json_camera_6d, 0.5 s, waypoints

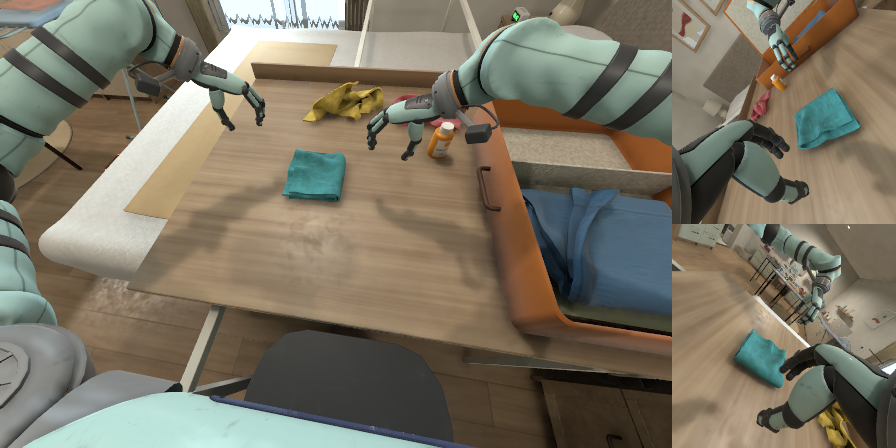R 103 -144 433, -11 46 88, -92 -38 8, 53, tips 12 7 105, 18 72 105, 3 72 105. L -191 -212 469, 3 50 86, -96 27 -12, 44, tips 13 -11 105, 18 -68 105, 4 -67 105. Base. Head 9 49. Camera 425, -3 -50 -86
{"right": {"position": [0.103, -0.144, 0.433], "rotation": [-0.367, 0.802, -0.472, -0.923, -0.376, 0.079], "gripper": 0.053, "thumb": [0.012, 0.007, 0.105], "index": [0.018, 0.072, 0.105], "middle": [0.003, 0.072, 0.105]}, "left": {"position": [-0.191, -0.212, 0.469], "rotation": [0.290, 0.823, -0.488, -0.957, 0.265, -0.121], "gripper": 0.044, "thumb": [0.013, -0.011, 0.105], "index": [0.018, -0.068, 0.105], "middle": [0.004, -0.067, 0.105]}, "base": [0.000, 0.000, 0.000], "head": [0.149, 0.850]}

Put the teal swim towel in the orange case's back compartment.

{"right": {"position": [0.002, -0.135, 0.512], "rotation": [-0.150, 0.853, -0.500, -0.958, -0.250, -0.140], "gripper": 0.054, "thumb": [0.013, 0.006, 0.105], "index": [0.018, 0.073, 0.105], "middle": [0.003, 0.073, 0.105]}, "left": {"position": [-0.192, -0.212, 0.469], "rotation": [0.289, 0.823, -0.488, -0.957, 0.265, -0.120], "gripper": 0.044, "thumb": [0.013, -0.011, 0.105], "index": [0.018, -0.067, 0.105], "middle": [0.004, -0.067, 0.105]}, "base": [0.000, 0.000, 0.000], "head": [0.149, 0.850]}
